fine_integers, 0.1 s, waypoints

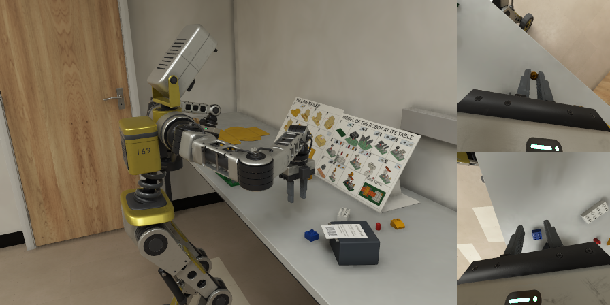R 370 -330 112, 0 0 -100, 99 15 0, 40. L 319 482 51, -36 -18 -92, -45 89 0, 14. Base. Camera -233 -1291 644, 34 89 -32, 93 -37 -4
36995,-33032,11217,20452,23834,18,4033,31941,48226,5054,6278,-26642,1305,1426,0,0,0

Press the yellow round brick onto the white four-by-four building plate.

37037,-33025,11152,20468,23855,-47,4111,35867,43390,7154,5707,-26756,1189,28,18,0,0
